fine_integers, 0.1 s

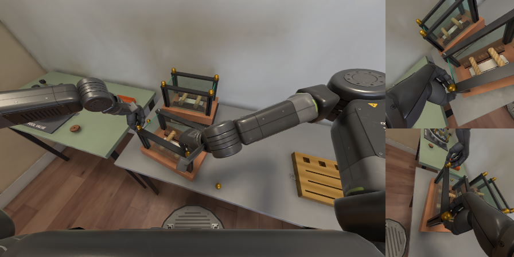R 306 12 215, -1 0 -100, 77 64 -1, 16, tips 14 31 124, 22 65 126, 4 60 124, -12 57 122, -27 58 109. L 428 232 219, -17 6 -98, -94 30 18, 18, tips 16 -32 124, 21 -65 125, 4 -64 125, -12 -61 122, -28 -62 109. Base. Head 0 51. Camera 69 0 660, 62 0 -78, 0 -100 0
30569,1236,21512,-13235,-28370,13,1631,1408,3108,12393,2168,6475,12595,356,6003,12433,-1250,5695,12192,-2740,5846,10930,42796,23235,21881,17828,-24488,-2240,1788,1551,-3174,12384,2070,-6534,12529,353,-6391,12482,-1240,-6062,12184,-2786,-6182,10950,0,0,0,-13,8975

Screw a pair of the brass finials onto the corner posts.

30410,1237,21634,-19087,-24865,115,131,1724,4683,11895,2063,5261,12250,402,5705,12347,-1248,5702,12190,-2737,5841,10932,42695,23336,21874,12441,-27900,-2422,341,1508,-4571,11967,2011,-5732,12298,398,-5924,12304,-1239,-6068,12182,-2782,-6177,10951,-9,-8,1,4,8975
